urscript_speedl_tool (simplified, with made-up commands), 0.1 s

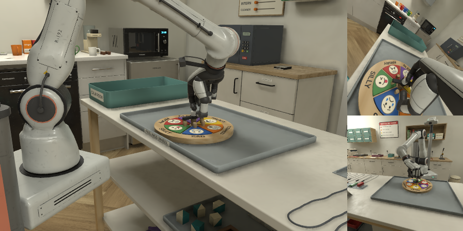R 84 297 1037, -1 100 4, -23 -4 97, 17, tips 24 38 154, 25 92 150, 9 62 105, -14 58 92, -31 55 83. Base. Camera 366, 0 28 96, 100 -1 0

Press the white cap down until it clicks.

speedl(in_tool([0.000, 0.000, 0.000, 0.00, 0.00, 0.00]), a=5)
rq_move(219)
set_thumb([0.000, 0.000, 0.000])
set_index([0.000, 0.000, 0.000])
set_middle([0.000, 0.000, 0.000])
set_ring([0.000, 0.000, 0.000])
set_little([0.000, 0.000, 0.000])
set_base([0.000, 0.000, 0.00])
